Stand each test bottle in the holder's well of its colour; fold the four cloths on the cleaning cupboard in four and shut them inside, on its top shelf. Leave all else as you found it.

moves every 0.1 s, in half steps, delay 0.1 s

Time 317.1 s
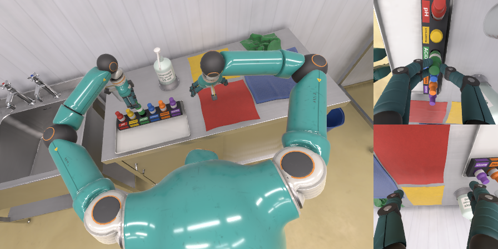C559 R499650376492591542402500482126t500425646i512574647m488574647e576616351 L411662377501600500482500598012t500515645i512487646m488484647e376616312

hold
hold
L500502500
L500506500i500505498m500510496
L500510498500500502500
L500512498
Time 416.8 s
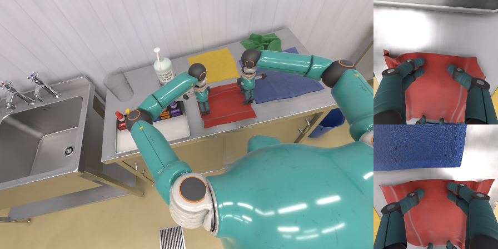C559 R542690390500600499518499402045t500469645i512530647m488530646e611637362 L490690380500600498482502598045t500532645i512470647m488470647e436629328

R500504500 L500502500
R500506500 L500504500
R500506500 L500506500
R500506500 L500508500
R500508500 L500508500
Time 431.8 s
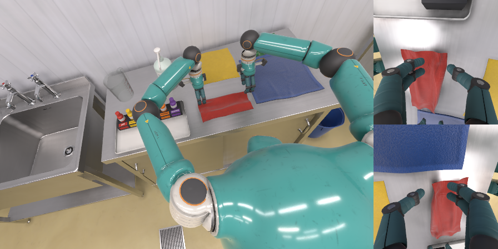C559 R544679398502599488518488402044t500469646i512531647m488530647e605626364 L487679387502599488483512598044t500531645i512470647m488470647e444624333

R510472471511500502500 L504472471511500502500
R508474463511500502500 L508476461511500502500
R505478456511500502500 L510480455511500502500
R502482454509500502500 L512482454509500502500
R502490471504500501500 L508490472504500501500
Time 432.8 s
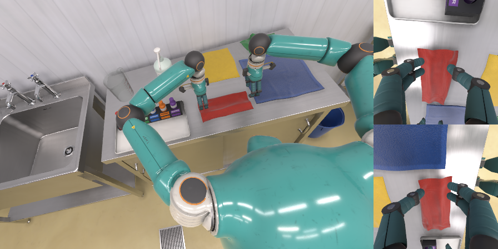C559 R546672386500600500518500402045t500469646i512531647m488530647e617622363 L489671376500600500482500598045t500531645i512470647m488470647e433620326

R490500500500514500500 L495496497
R479500498500528500500 L489490494502500500500
R475500497500532500500 L486486491
R475500497500532500500 L485488489502500502500
R477500497500532500500 L486488491502500502500
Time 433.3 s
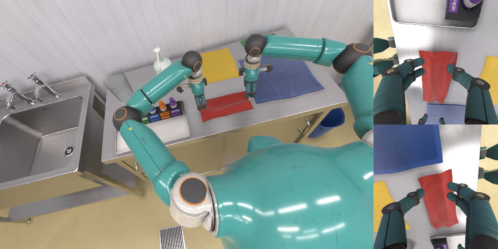C559 R542672386500600500499500400045t500469646i512531647m488530647e614622364 L487669374500600501482499598045t500531645i512470647m488470647e431619325

R479500496500532500500 L486488493
R479502496500532500500e482494502 L486488491502500500500
R477502497500530500500 L486488491
R477500497500532502500 L486486491502500500500
R479502496500532502500 L488488490
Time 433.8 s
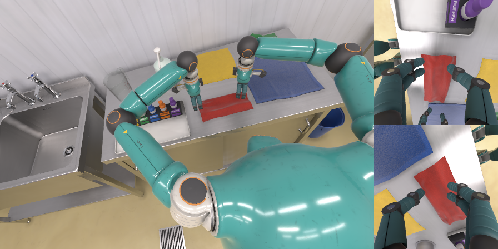C559 R536672385500600500469500405045t500469646i512531647m488530647e608622364 L483666372500600503482497598045t500531645i512470647m488470647e428617321

R479502496500532500500 L485488489502500502500
R479502496498532500500 L485488489
R479502496498530500500 L483488489
R479502496500530500500 L486488491502500500500
R479504496500532500500 L486488491
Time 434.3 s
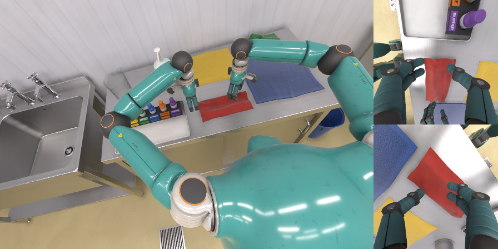C559 R530672384500600500442500418045t500469646i512531647m488530647e602623365 L479662369499600505482495598045t500531645i512470647m488470647e424615318

R481504498500532500500 L485488489
R479506496500532500500 L485488489502500502500
R479506498500532502500 L483488489
R481508498500532502500 L483488489
R481512496500530500500 L485488489
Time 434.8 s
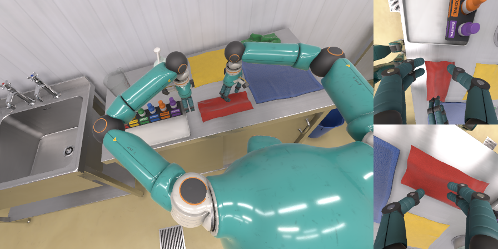C559 R524674383499600500420500440045t500469646i512531647m488530647e597624365 L475659367499600507482493598045t500531645i512470647m488470647e421613314

R481514496498530500500 L485488489502500500500
R481514498498532502500 L483488487
R481514498500532502500 L483490487
R481514496500532500500e485502499 L485490487
R483516496500532500500e485502499 L483488489502500502500
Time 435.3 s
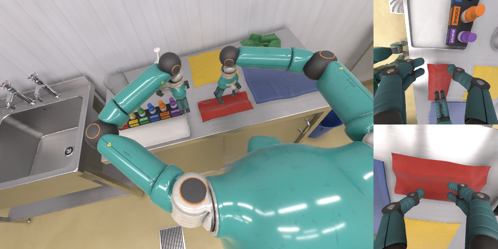C559 R519678383499600500406499466045t500469646i512531647m488530647e592626364 L470656363499600508482492598045t500531645i512470647m488470647e417611309

R485516497500528500500 L483488489
R489508498500518502500
L498498498
R500500502
hold
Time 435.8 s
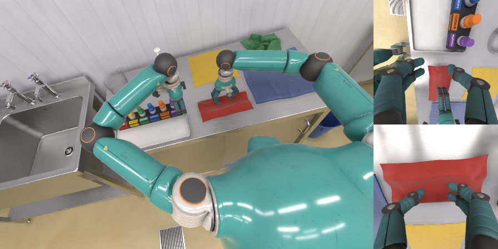C559 R516680382498600500402498483045t500469646i512531647m488530647e590627364 L468654362498600509482491598045t500531645i512470647m488470647e415610306

hold
hold
R500512500
R500524502
R500530502
R500528502500498498500
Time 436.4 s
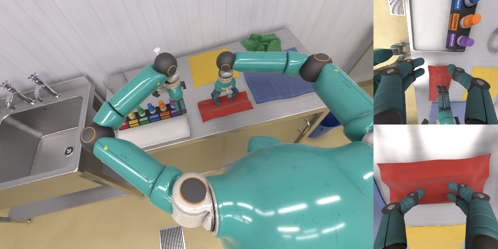C559 R516683382498600500402498482045t500469646i512531647m488530647e590628364 L468654362498600509482491598045t500531645i512470647m488470647e415610306

R500530500
R498528500
R500516500
R500504500
hold
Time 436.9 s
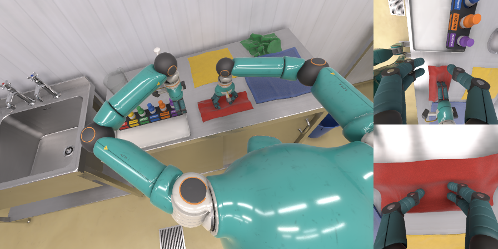C559 R516690383499600500402499481045t500469646i512531647m488530647e589632363 L468654362498600509482491598045t500531645i512470647m488470647e415610306

hold
R500502500
R500504500
R500506500
R500506500
R500508500
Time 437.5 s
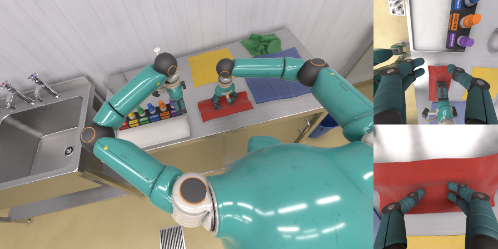C559 R516690383499600500402499481045t500469646i512531647m488530647e589632363 L468654362498600509482491598045t500531645i512470647m488470647e415610306

R500508500
R500510500
R500508500498500500500m500501500
Rt500505500i500495500m500495500 L500500500
hold
Ri500495500
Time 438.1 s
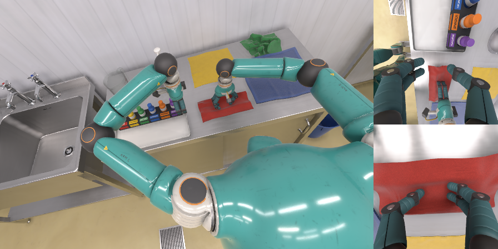C559 R516691383499600500402499481044t500469645i512530647m488529647e589633363 L468654362498600509482491598045t500531645i512470647m488470647e415610306

R500506500t500504500i500495500m500495500
Rt500504500i500495500m500495500
Rt500504500i500495500m500495500
Rt500504500i500495500m500495500
Rt500504500i500495500m500495500
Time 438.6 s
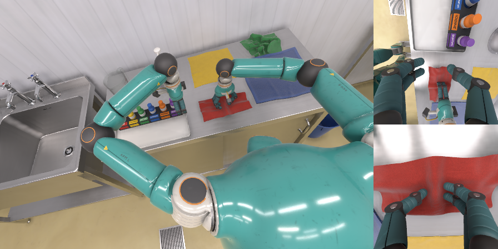C559 R516691383499600500402499481030t500475645i512522646m488522646e589633363 L468654362498600509482491598045t500531645i512470647m488470647e415610306

Rt500504500i500495500m500495500
Ri500495500m500495500
Rt500503500i500496500m500496500
Rt500503500i500496500m500496500
Ri500496500m500496500
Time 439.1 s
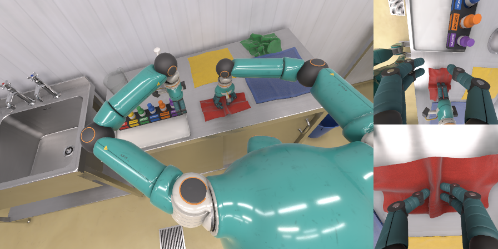C559 R516691383499600499402499481018t500480645i512516646m488515646e589633363 L468654362498600509482491598045t500531645i512470647m488470647e415610306

R502506500t500503501i500496500m500496500
R502508500t500503501i500496500m500496500
Ri500496500m500496500
Rt500504500i500496500m500496500
R500508500t500504500i500495500m500495500
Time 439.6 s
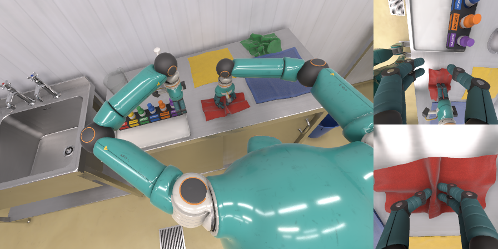C559 R516691383499600500402499481009t500484645i512511646m488510646e589633363 L468654361498600509482491598045t500531645i512470647m488470647e415610306

Rt500504500i500495500m500495500
R500506500t500504500i500495500m500495500
Rt500502501i500495500m500495500
Rt500499500i500494500m500494500
Ri500494500
Rt500511496i500492496m500491496
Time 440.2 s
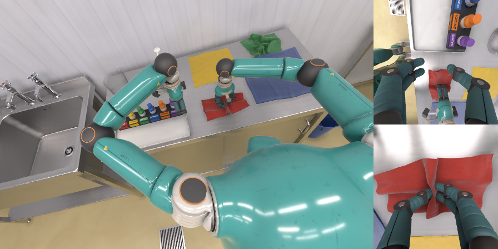C559 R516690383499600500402499481002t500487646i512506648m488505648e589633363 L468654361498600509482491598045t500531645i512470647m488470647e415610306

Rt500522491i500486492m500485492
Rt500529485i500481488m500480488
R502506502
hold
R502506500
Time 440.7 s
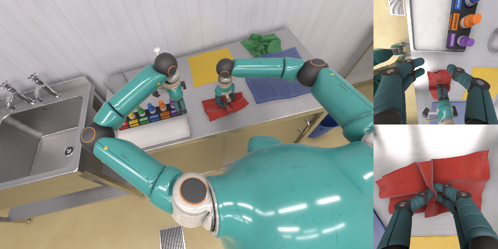C559 R516690383499600500402499481000t500489645i512503646m488502647e589633363 L468654362498600509482491598045t500531645i512470647m488470647e415610306

R502508500
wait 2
R500486500
R500472500
R500464502
R500462500502502498500
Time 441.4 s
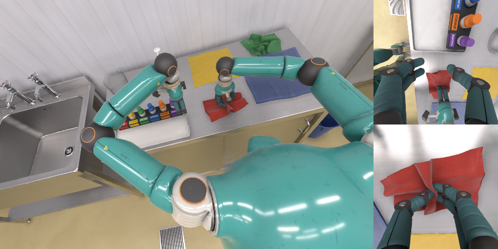C559 R516687383499600499402499481000t500490645i512503646m488502646e589631364 L468654362498600509482491598045t500531645i512470647m488470647e415610306

R500460500
R500460498
R500462500500498498500
R500460500500494498500
R498456500500486500500
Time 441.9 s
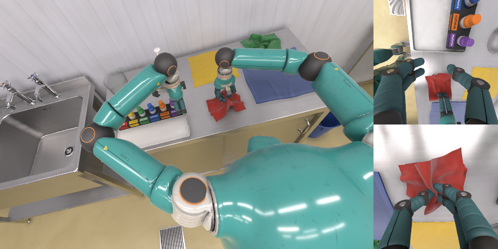C559 R516677383500600500402500482000t500490645i512503646m488502646e588626364 L468654362498600509482491598045t500531645i512470647m488470647e415610306

R496454501500480500500
R496454501500478500500
R496460499498476500500
R496470499500476500500
R496482499500474500500
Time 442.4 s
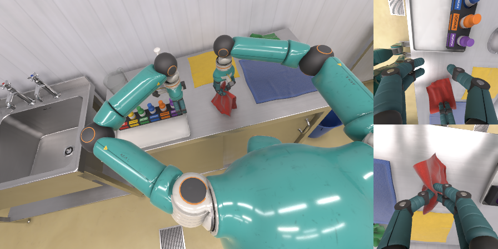C559 R515665383500600500406500465000t500490645i512503646m488502646e586619364 L468654362498600509482491598045t500531645i512470647m488470647e415610306

R497490497502474498500
R497494497502472498500
R497498497502472500500
R498498498502472500500
R500498498502472500500
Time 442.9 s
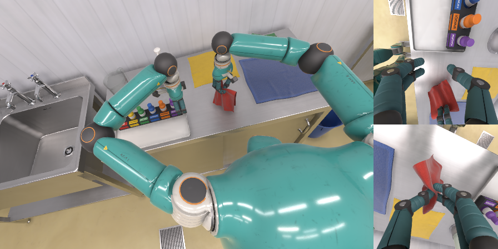C559 R515662382501600501418501442000t500490645i512503646m488502646e585617364 L468654362498600509482491598045t500531645i512470647m488470647e415610306

R497498497502472500500
R497498497502472500500e500490500
R497498497502472498500
R497498497502474498500
R497498497502472500500
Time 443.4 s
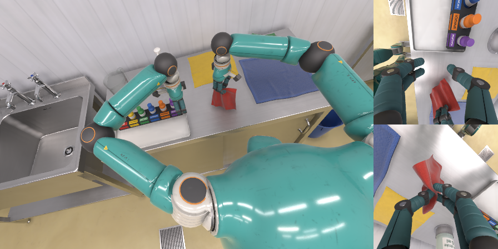C559 R514661381501600503436503423000t500490645i512503646m488502646e585615363 L468654362498600509482491598045t500531645i512470647m488470647e415610306

R499498496502472500500
R500498498502472500500
R498498498502472500500
R497498497502472500500
R497498497502472498500
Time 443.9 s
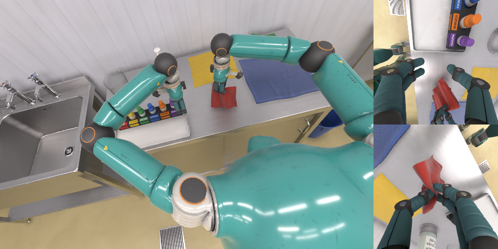C559 R513660381501600505459505409000t500490645i512502646m488502646e585615363 L468654362498600509482491598045t500531645i512470647m488470647e415610306

R497498497502472498500
R497500497502472500500
R497500497502472500500
R500500498502472500500
R499500496502472500500
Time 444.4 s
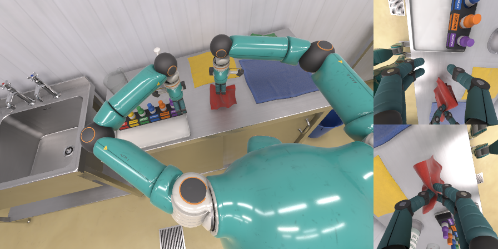C559 R513660380500600507484507402000t500490645i512502646m488502646e585615363 L468654362498600509482491598045t500531645i512470647m488470647e415610306

R497500497502472500500
R497500497502472500500
R497500497502472498500
R498500498502474498500
R498500498500484500500
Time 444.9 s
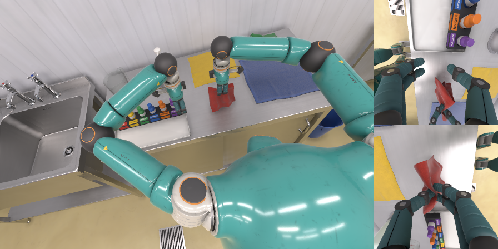C559 R512660379499600508511508401000t500491645i512502646m488502646e585615364 L468654362498600509482491598045t500531645i512470647m488470647e415610306

R500500498
hold
hold
hold
hold
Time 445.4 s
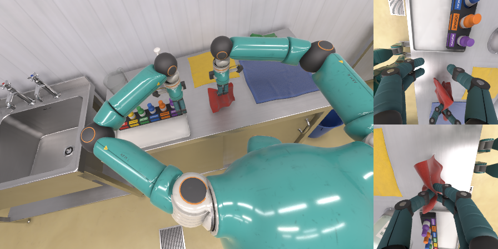C559 R512660379499600508518508402000t500491645i512502646m488502646e585615364 L468654362498600509482491598045t500531645i512470647m488470647e415610306

hold
hold
hold
hold
hold
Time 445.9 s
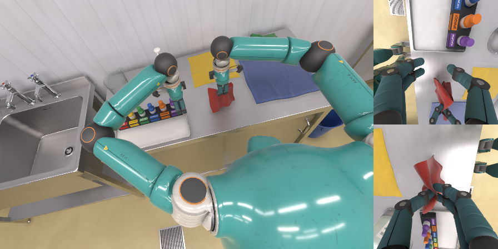C559 R512660379499600508518508402000t500491645i512502646m488502646e585615364 L468654362498600509482491598045t500531645i512470647m488470647e415610306

hold
hold
hold
hold
hold
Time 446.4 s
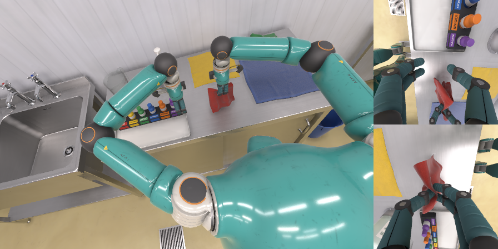C559 R512660379499600508518508402000t500491645i512502646m488502646e585615364 L468654362498600509482491598045t500531645i512470647m488470647e415610306

hold
hold
hold
hold
R492498520502500500500
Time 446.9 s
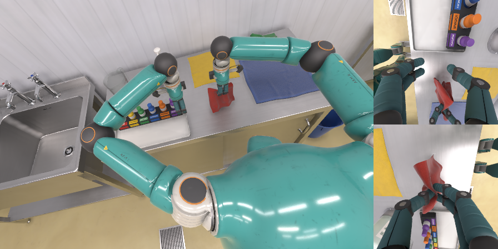C559 R512660379499600508518508402000t500491645i512502646m488502646e585615364 L468654362498600509482491598045t500531645i512470647m488470647e415610306

R482496541504500501500
R477496544
R476496538504500501500
R474498530
R475498528504500501500 L500500500
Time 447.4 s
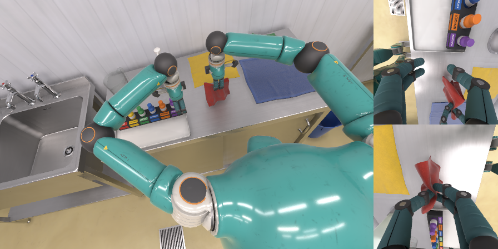C559 R507659387498599510517511402000t500491645i512502646m488502646e580614362 L468654362498600509482491598045t500531645i512470647m488470647e415610306

R475500524504498501500
R474500520506498501500
R472510514506500501500
R473520508507500503500
R479528496507500503500
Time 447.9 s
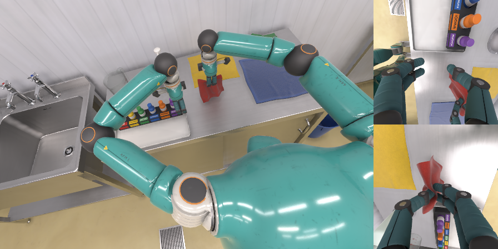C559 R500660393498599514518515403000t500491645i512502646m488502646e571613360 L468654362498600509482491598045t500531645i512470647m488470647e415610306

R489530486508500500500e504510501
R499530478509500502500e516510507
R506528472507500503500e524514509
R509530467504500501500e524516509
R509530467504500501500
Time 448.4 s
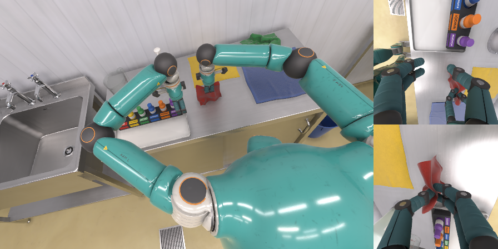C559 R498667390496598521518522404000t500491645i512502646m488502646e573617360 L468654362498600509482491598045t500531645i512470647m488470647e415610306

R508526470506500501500
R507526468504500501500
R507526468502500502500
R508526470504500501500
R505526468
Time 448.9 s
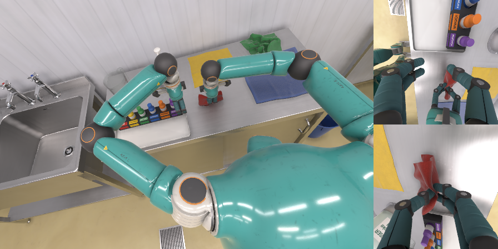C559 R500675381495596526517526405000t500491645i512502646m488502646e577621362 L468654362498600509482491598045t500531645i512470647m488470647e415610306

R505526468504500499500
R505524466504500501500
R507522466504500501500
R507520466
R507520466504500499500
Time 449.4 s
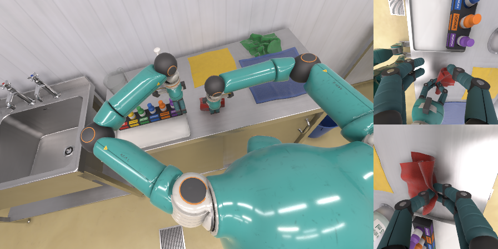C559 R502682372494595530517530406000t500491645i512502646m488502646e579625362 L468654362498600509482491598045t500531645i512470647m488470647e415610306

R506520464504500501500
R508520463
R508516463502500502500
R506512462
R508508461502500500500
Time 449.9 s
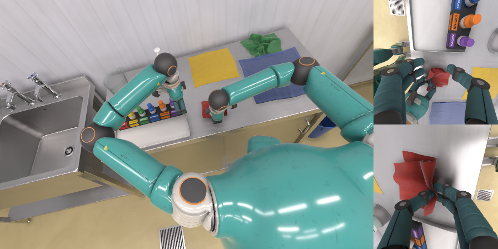C559 R503687362494594533517534407000t500491645i512502646m488502646e579628362 L468654362498600509482491598045t500531645i512470647m488470647e415610306

R508506463
R505502476
hold
hold
hold
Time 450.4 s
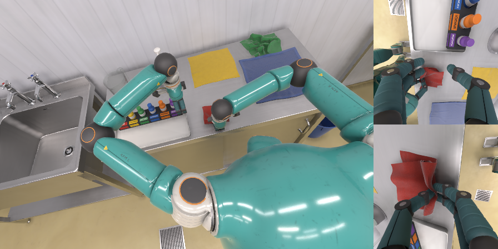C559 R505688355494594534517534408000t500491645i512502646m488502646e578629362 L468654362498600509482491598045t500531645i512470647m488470647e415610306

R500500498t500520489i500485492m500485491
R499500496498500498500t500505496i500501498m500501497
R501498494t500487500i500519500m500519500
R501498494498500498500t500480501i500524501m500520500
R501498494496500501500t500478502i500525501m500524501
R501498496496500501500t500488501i500513501m500514501
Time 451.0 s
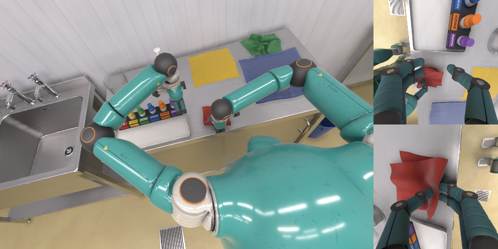C559 R505688354495594532517533407016t500482644i512515646m488515646e578629361 L468654362498600509482491598045t500531645i512470647m488470647e415610306

R501498496t500496500
R501498494498500498500m500502500
R501498494t500501500
R501498496498500498500
R501498494496500499500
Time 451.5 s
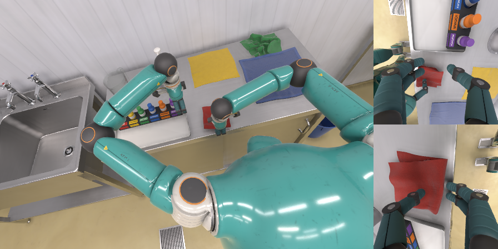C559 R505687352495595530517530406041t500470645i512528647m488528647e578629362 L468654362498600509482491598045t500531645i512470647m488470647e415610306

R501498494
R501498496498500500500
R501498496498500500500
hold
R500500498
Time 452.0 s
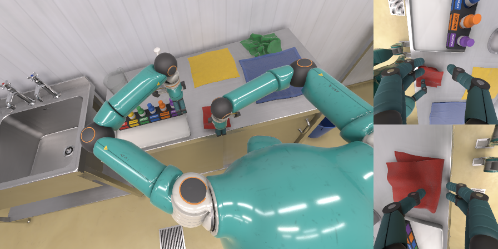C559 R505687351495596528517528406040t500471645i512528647m488528646e578629362 L468654362498600509482491598045t500531645i512470647m488470647e415610306

hold
hold
R509476504491498498500t500504500i500496500m500496500 L505502503t500496500i500504500m500504500
R517452511485498495500t500511500i500488500m500488500 L510506508498500498500t500488500i500512500m500512500
R522450516485500497500t500511500i500488500 L515508513m500512500
R527460519485500497500t500511500i500487500m500488500 L517510513496500499500t500488500i500512500m500512500
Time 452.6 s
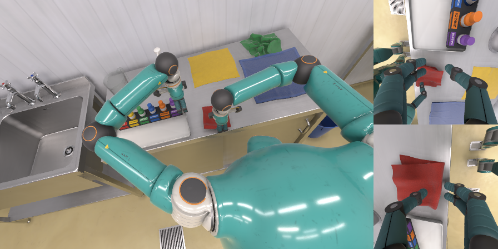C559 R508680352497598521518521404028t500477645i512522647m488522647e580627362 L469655363499600508482492598032t500525645i512476647m488476647e416610307

R532468524489500496500t500503499i500497499m500498499 L520510514t500494500i500505500m500505500
R533472530491500498500t500511496i500491497m500492497 L524514515t500493498i500505498m500506498
R538476535494500499500t500503500i500498500m500498500 L526516517498500500500t500497500i500503500m500503500
R544478540494500499500t500508497i500492498m500493498 L528518516t500496500i500504500m500505500
R544482542493500497500t500498502i500500501m500501501 L529520518498500498500i500503501
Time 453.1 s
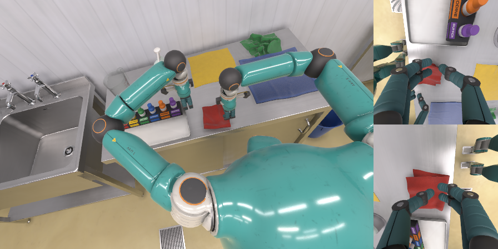C559 R517672359498599512518512402007t500488644i512512646m488513645e590623364 L475659367499600505482495598012t500514645i512485646m488486646e420613313

R542486544493500497500t500502500i500498500m500498500 L527520521i500501500m500502500
R540490544493500497500t500509497i500493497m500493498 L525520521t500489496i500508497m500508497
R542494544493500497500t500499501i500500501m500501501 L524520523498500500500t500500501i500502500m500501500
R540498542494500499500t500505498i500495498m500496498 L522522524496500499500t500496499i500504499m500504499
R538498543494500499500t500494503i500505502m500503502 L520522526t500505502i500498501m500497501
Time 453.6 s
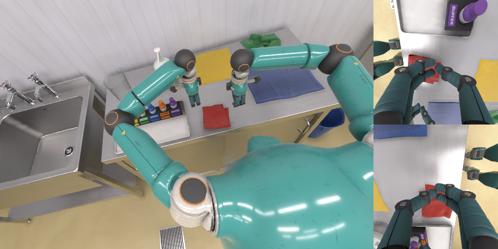C559 R529669371500600505519505402000t500493643i512507645m488509645e602622365 L483664372500600503482497598000t500508644i512491645m488491645e427616320

R539500545493500497500 L518522527496500499500m500498501
R536500541493500497500 L516522525i500498501
R522500526i500502501 L510514516i500499501
L503504505500500500500
hold
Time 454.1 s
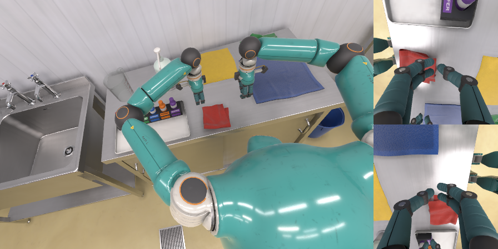C559 R537669380500600499519499402005t500488645i512511646m488511646e609622364 L487669378500600500482500598006t500512645i512489647m488490646e433619326

hold
hold
hold
B500499500
B501496500
L500500500 B502491500
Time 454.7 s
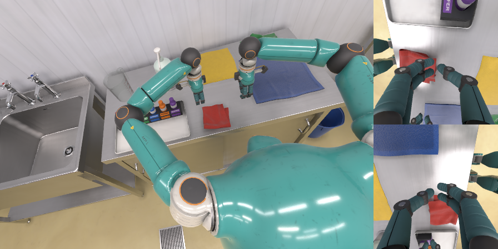C559 R537669380501600500519500402006t500488645i512511647m488511646e609622364 L487669378500600500482500598006t500512645i512489647m488490646e433619326

B503486500
B504482500
B505478500
B505474500
B506471500
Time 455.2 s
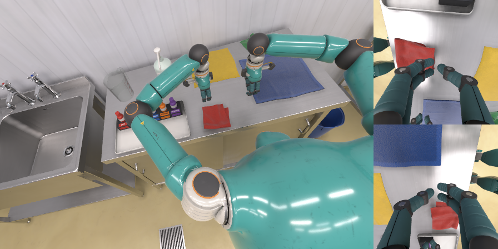C559 R546669383501600500519500402006t500488645i512511647m488511646e616622368 L495669381500600500482500598006t500512645i512489647m488490646e440619329

B507469500
B508466500
B508465500
B508463500
B508463500
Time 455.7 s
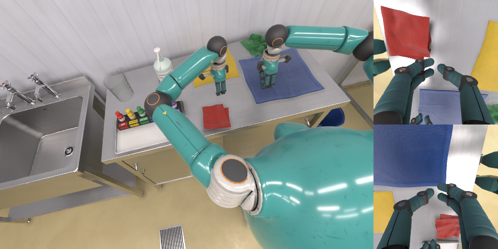C559 R563669391501600500519500402006t500488645i512511647m488511646e633622374 L513669389500600500482500598006t500512645i512489647m488490646e457619336

B508463500
B508463500
B507465500
B507467500
B507469500
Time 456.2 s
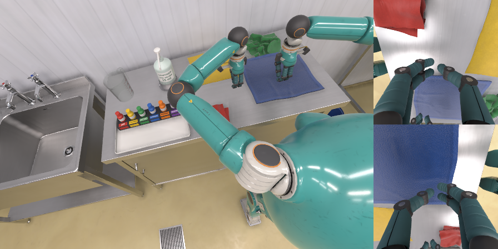C559 R582669398500600500519500402006t500488645i512511647m488511646e652622382 L532669396500600500482500598006t500512645i512489647m488490646e476619344

B506472500
B505475500
B505478500
B504482500
B503487500
